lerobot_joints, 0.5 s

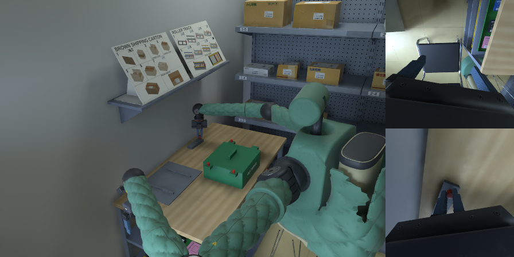R joints 81 32 -87 54 85 -84 71, 1027 -333 47, 0 0 -100, -74 -67 0, 14. L joints 60 104 -58 126 97 -88 24, 474 606 223, 0 0 -100, 0 -100 0, 110. Torso joints 632. Base. Camera -370 1120 1103, 64 -63 -44, -72 -69 -5
{"right_j1.pos": 81.4, "right_j2.pos": 31.6, "right_j3.pos": -86.5, "right_j4.pos": 54.4, "right_j5.pos": 84.5, "right_j6.pos": -84.1, "right_j7.pos": 70.6, "right_grip.pos": 13, "left_j1.pos": 59.7, "left_j2.pos": 103.9, "left_j3.pos": -57.7, "left_j4.pos": 126.3, "left_j5.pos": 97.0, "left_j6.pos": -87.8, "left_j7.pos": 24.3, "left_grip.pos": 100, "t1.pos": 631.8, "forward.pos": 0.0, "left.pos": 0.0, "turn_left.pos": 0.0}

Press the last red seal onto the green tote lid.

{"right_j1.pos": 87.1, "right_j2.pos": 33.2, "right_j3.pos": -85.6, "right_j4.pos": 57.6, "right_j5.pos": 86.3, "right_j6.pos": -90.4, "right_j7.pos": 72.0, "right_grip.pos": 6, "left_j1.pos": 59.8, "left_j2.pos": 103.9, "left_j3.pos": -57.6, "left_j4.pos": 126.3, "left_j5.pos": 97.1, "left_j6.pos": -88.0, "left_j7.pos": 24.3, "left_grip.pos": 100, "t1.pos": 630.5, "forward.pos": 0.0, "left.pos": 0.0, "turn_left.pos": 0.0}
